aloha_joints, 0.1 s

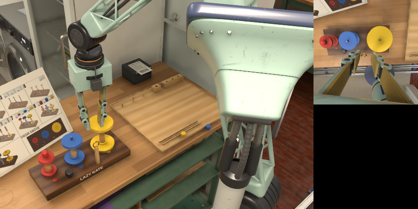R joints -17 14 119 2 47 27, 580 179 226, 1 2 -100, -19 -98 -2, 36. Torso joints 22. Base. Camera -236 603 1012, 59 -52 -62, -64 -77 4
[-0.304, 0.240, 2.076, 0.027, 0.815, 0.475, 0.20, 0.022, 0.000, 0.000, 0.000]

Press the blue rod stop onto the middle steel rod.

[-0.223, 0.216, 2.138, 0.001, 0.786, 0.391, 0.20, 0.022, 0.000, 0.000, 0.000]
